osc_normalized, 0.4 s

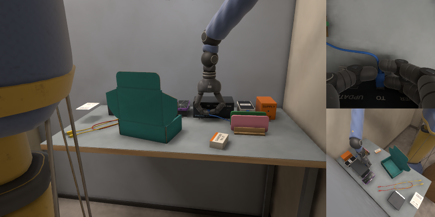R 398 -785 36, 0 1 -100, 54 84 1, 6, tips 0 -17 158, 15 6 160, -15 16 159. Base. Camera -479 -248 400, 90 -31 -31, -34 -94 -5

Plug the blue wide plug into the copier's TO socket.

[0.015, -0.002, -0.002, -0.005, 0.007, -0.039, 1.00, 0.000, 0.000, 0.000, 0.000, 0.000, 0.000, 0.000, 0.000, 0.000, 0.000, 0.000, 0.000]
